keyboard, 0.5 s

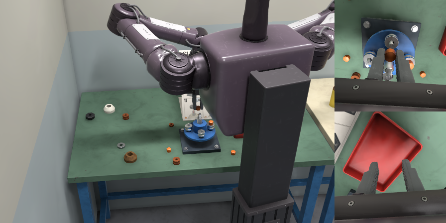R 355 936 1389, -1 100 0, 70 1 -71, 37. L 104 904 1360, 0 100 -1, 100 0 8, 17. Base. Camera 1047, -1 56 83, 100 2 0

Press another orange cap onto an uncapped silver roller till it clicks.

L> d2 f31 w1 x17
